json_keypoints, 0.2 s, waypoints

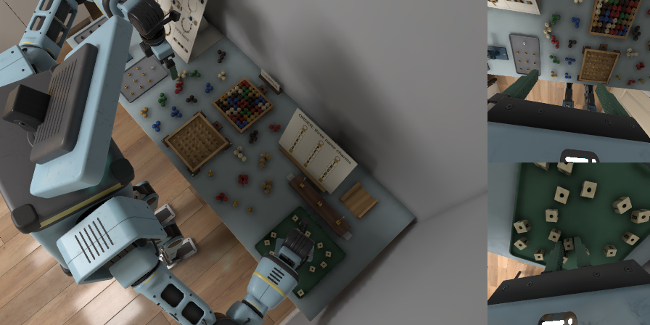R 384 -482 21, -1 -1 -100, 69 -72 0, 22. L 381 193 292, 0 0 -100, 0 -100 0, 110. Base. Camera 215 -527 1310, 17 29 -94, 82 -57 -3
{"right": {"points": [385.0, -481.3, 141.2, 369.5, -467.2, 21.2, 398.4, -497.4, 21.2]}, "left": {"points": [381.4, 192.8, 412.1, 381.5, 127.8, 292.1, 381.4, 257.8, 292.1]}, "base": [0.0, 0.0, 0.000]}

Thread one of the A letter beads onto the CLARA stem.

{"right": {"points": [385.0, -481.2, 141.3, 377.1, -475.0, 21.3, 390.9, -489.5, 21.4]}, "left": {"points": [381.4, 192.8, 412.0, 381.4, 127.8, 292.0, 381.3, 257.8, 292.0]}, "base": [0.2, -0.1, 0.000]}
